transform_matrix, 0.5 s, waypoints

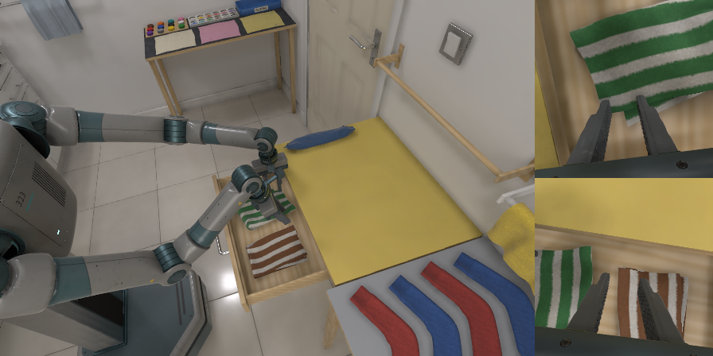R 719 -48 757, 38 -1 -93, -1 -100 0, 40. L 734 130 677, 0 -10 -100, -100 1 0, 36. Base. Camera 582 -583 1641, 12 63 -77, 95 -29 -9
right matrix: 0.926 -0.005 0.377 0.719 -0.003 -1.000 -0.006 -0.048 0.377 0.004 -0.926 0.757; gripper: 0.040
left matrix: -0.006 -1.000 0.004 0.734 -0.995 0.006 -0.098 0.130 0.098 -0.004 -0.995 0.677; gripper: 0.036
base: 0.000 0.000 0.000

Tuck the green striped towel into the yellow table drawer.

left matrix: -0.007 -1.000 0.002 0.734 -0.996 0.007 -0.088 0.130 0.088 -0.003 -0.996 0.665
